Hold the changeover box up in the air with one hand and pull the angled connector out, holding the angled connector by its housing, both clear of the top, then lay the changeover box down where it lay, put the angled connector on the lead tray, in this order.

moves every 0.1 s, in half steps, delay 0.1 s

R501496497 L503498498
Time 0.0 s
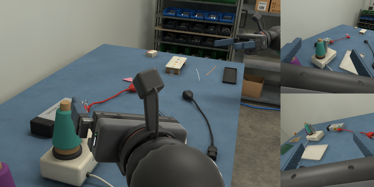C524 R577575531405507468470519593110e730636512 L495558369466507594593520532110e577619230

R488500493503498498500 L502498503498500501500
R468506488508494494500 L501500512498502504495
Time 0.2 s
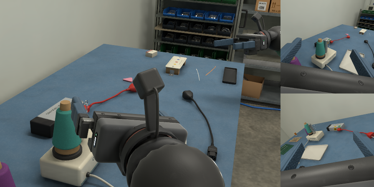C524 R575575530406508468469519593110e730635513 L495558369466507594593520532110e577618230

R442512481513488491500 L501502523494502506500
R420520474517484486500 L502506532491502508492
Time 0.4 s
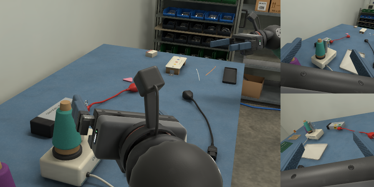C524 R569577529407512464466515593110e726631518 L495559372467508594592523530105e575619232

R409522469520482484500 L503506537489504509500
R411522471522482483500 L502506535489504509497
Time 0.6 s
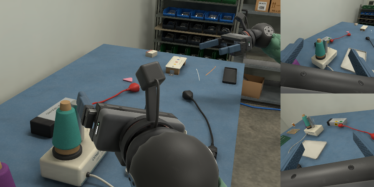C524 R559580526411521459461511591110e719624528 L495560376468511594592527528102e573618234

R409520469522480483500 L502504535489504509500
R409520469522480483497 L503504537489504509497
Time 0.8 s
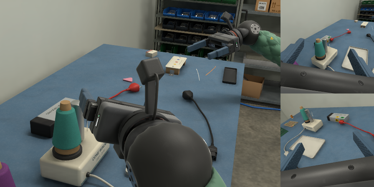C524 R549583523416530455454506589110e711615537 L495560380469514594591532526099e570617237

R420520474519484485500 L504504531490504507500
R431514476518486488500e421418555 L503502527493502507500
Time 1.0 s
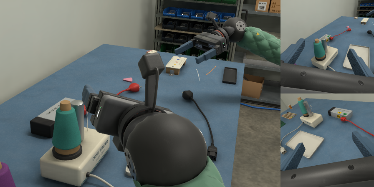C524 R539585520421538452449503586107e702605545 L495561384470516594591535523096e567617240

R439512478517486489500e429402555 L504502524493502507497
R447512482513490491500e435414543 L505502521493502507500
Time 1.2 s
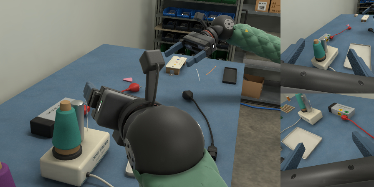C524 R532587518426544450444500583107e695595550 L495562387470518594590538521093e566616242

R453510488512492492500e429472516 L502500518493502504500
R455508487511490491500e412532491 L502502518495502503500
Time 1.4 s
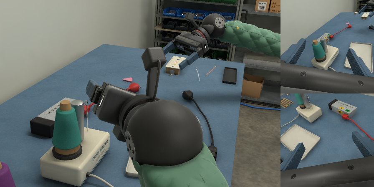C524 R527589517429549450442498581107e689590553 L495562390470520593589541520093e564616243

R453510484511490491500e402560476 L502502518496502505497
R444512482515488490500e389572464 L502502521494502506500
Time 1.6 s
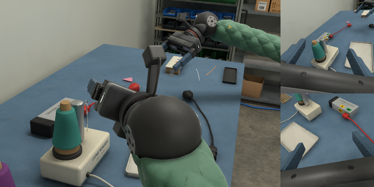C524 R521591516433553449438498579107e680596551 L495563392471521593589542518090e563616245

R435514479517486489500e367578449 L502502525493504507500
R427516477517486486500e353576439 L503504529491504508497
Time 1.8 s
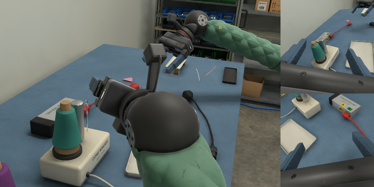C524 R514593514438559448434496575107e667604546 L495563395471522593588545516090e561615247

R420518474519484485500e353542447 L502506532489502509500
R414518473522482486497e358502458 L502504535488502508497
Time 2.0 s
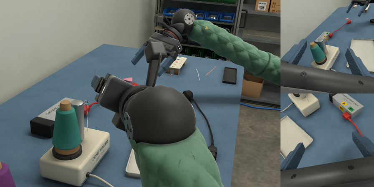C524 R505595512445566449429495570107e652609541 L495565399471525593586549513087e558614250

R410518474523482484500e362480463 L503504537489504509500
R411520475523482484500e364474459 L505504535489504509500
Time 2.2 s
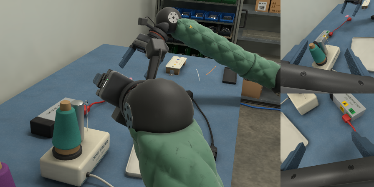C524 R495598509453573451424494565104e638607538 L495565403472528592585552510084e556613253

R411520475520482484500 L503506537489504509500
R412520477520482484500 L503502537491504508500
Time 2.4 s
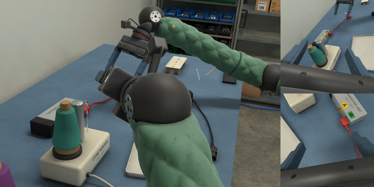C524 R485600507461580453419495558104e624603533 L495566407472531591583555507084e553612257

R413520479522484486500 L502504535491504508500
R412520477522484486500 L505504535489504509500
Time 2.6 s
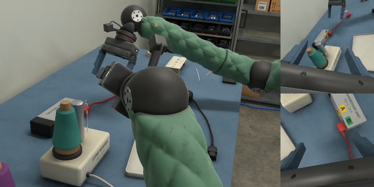C524 R475603505469585457415495552104e612599528 L495567412473533590581558504084e551611260

R412522477522484486500 L503504537489504509500
R412522477520484487500 L502504535489502509500
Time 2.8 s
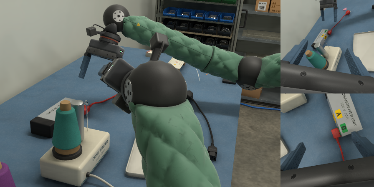C524 R465606502477590462411497546104e599593522 L495568416473535589579561500084e549609263

R416522479518486488500 L503506534489502509500
R427520481515488490500 L503502529491504508500
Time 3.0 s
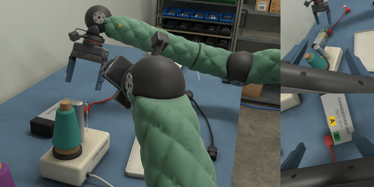C524 R456608500484593467409499541104e588587515 L495569420472538588577564497084e547608267

R445516486513490494500 L503502522493504504500
R466510492509494496500 L503500515495502503500
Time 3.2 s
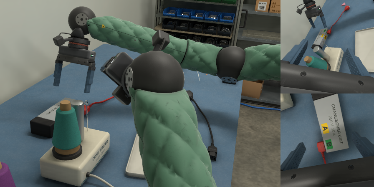C524 R449610499488595470407500537104e581582509 L495570423473540588576565494084e545607269

R487504494
L504496499
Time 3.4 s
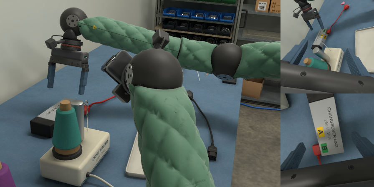C524 R447611498490595472407501536104e578580506 L495570424473541587575566493084e545606270

hold
hold
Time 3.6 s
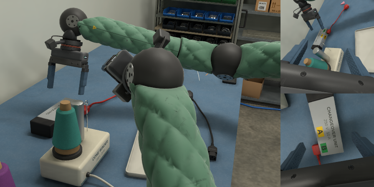C524 R447611499490595472407500536104e578580507 L495570424473541587575566493084e545606270

hold
R501498497
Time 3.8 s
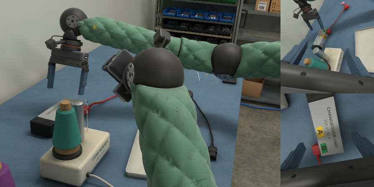C524 R447611498489595472407500536104e578580506 L495570424473541587575566493084e545606270

R501496494 L502494496
R504494495 L504494495
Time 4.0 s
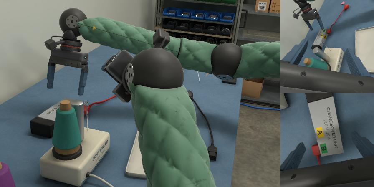C524 R447611498489595472407500536104e578580506 L495570424473541587575566493084e545606270

Re481500475
hold
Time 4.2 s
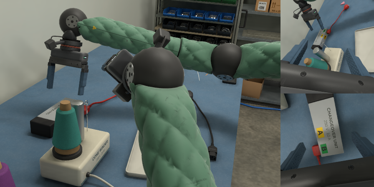C524 R447611498489595472407500536104e578581506 L495569423473541587575566493084e545606270

hold
R500512493498500501500
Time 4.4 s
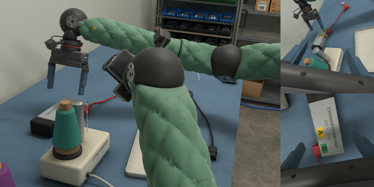C524 R447611498489595472407500536104e578581506 L495569423473541587575566493084e545606270

R498530489497500502497
R497548488497500502500
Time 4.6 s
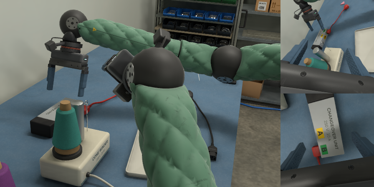C524 R446615497489595471407500536104e578583505 L495570423473540587575566493084e545606270

R497556488497500502500
R499560488498500501494
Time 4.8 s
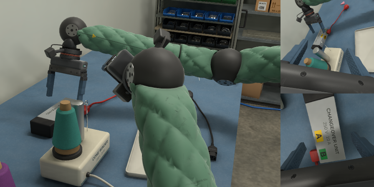C524 R446621496488594469407500536101e578586504 L495570423473541587575566493084e545606270

R500550493498500501491
R501536494
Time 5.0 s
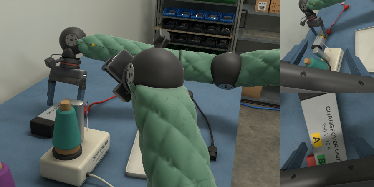C524 R445628496488594469407500536092e579588503 L495570423473541587575566493084e545606270

R503526493
R504512495
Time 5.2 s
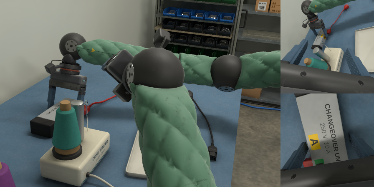C524 R445631495488594469407500536092e579589503 L495570423473541587575566493084e545606270

hold
hold
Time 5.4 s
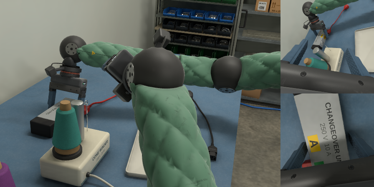C524 R446632495488594469407500536092e579590503 L495569423473541587575566493084e545606270

R501494497500502500460
R501496497500502500460
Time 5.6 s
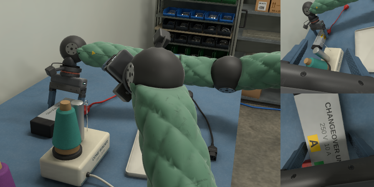C524 R445632495488594469407500536084e579590502 L495569423473541587575566493084e545606270

R503496498501500502460
R503496498501500502490
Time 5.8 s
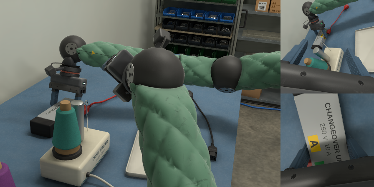C524 R445632495488594469407500536071e579590503 L495570423473540587575566493084e545606270

R503496498500500500490
R501496497500500500490
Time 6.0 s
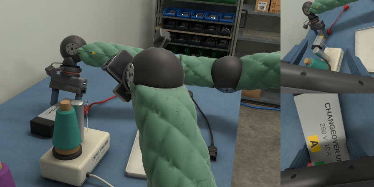C524 R445632495488594469407500536071e579590503 L495570423473541587575566493084e545606270

hold
R503496498
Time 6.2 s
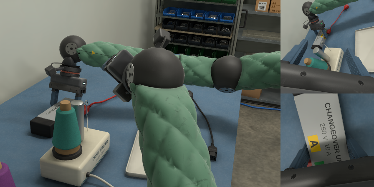C524 R445632495488594469407500536071e579590502 L495570423473541587575566493084e545606270

R503496498
hold
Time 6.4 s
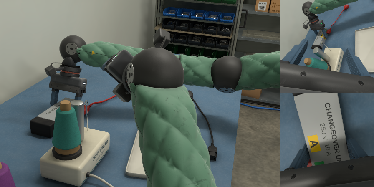C524 R445632495488594469407500536071e579590503 L495570423473541587575566493084e545606270

hold
R505478497499500498500 L502500518494502506495
R511456498495502496500 L501506540488504511488
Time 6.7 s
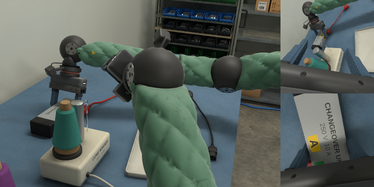C524 R446632495488594469407501536071e579589503 L495570424473541587575566493084e544606271

R521436498488508493500 L501510562484506516500
R529432497482512488500 L500512575479506519494
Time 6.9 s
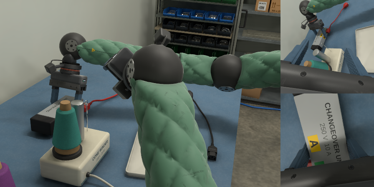C524 R447626495490594466407503538071e580588504 L495571430472544585571569487072e541603277

R535436495477514484500e487488487 L501512581477508520500
R537448494474514483500 L500512579477508520493
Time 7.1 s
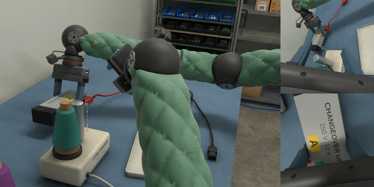C524 R450619495492591460410511542071e580587506 L494573439471549582565573480066e537599285

R539458493473516482500 L497514579477508520500
R539460493473516482500 L499514580476508521493
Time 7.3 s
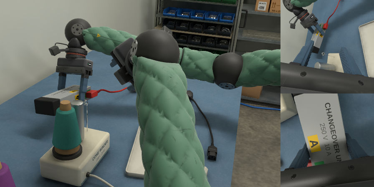C524 R454615495495588452413520545071e582589507 L494575448470553579559576471059e534595293

R540462492473516482500 L500512582476508521500
R540464495472516480500 L501512581477508520500
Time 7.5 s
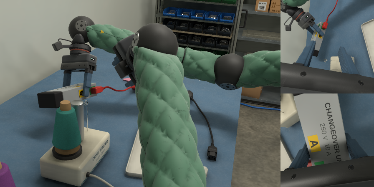C524 R458611494498583444418531548071e584590508 L494577457468558575551577462052e532590303

R538464496472516480500e501500502 L500512579477508520500
R537462494473516482500e508496512 L497512579478508522500
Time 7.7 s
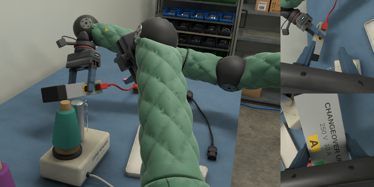C524 R462608494500577436423541549071e586592510 L494579466466562571544577454052e530585312

R537464494476516482500e511494517 L499510578478506522500
R533468495477514484500e511492517 L501508569479506519500
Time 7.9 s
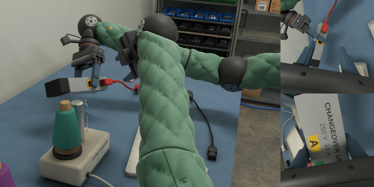C524 R466605493501570429429551549071e589592513 L493580475462564567537576447052e529580321

R527474497481512486500e504496507 L501504555483506514500
R519478497486508490500e498500497 L498502537489504509500
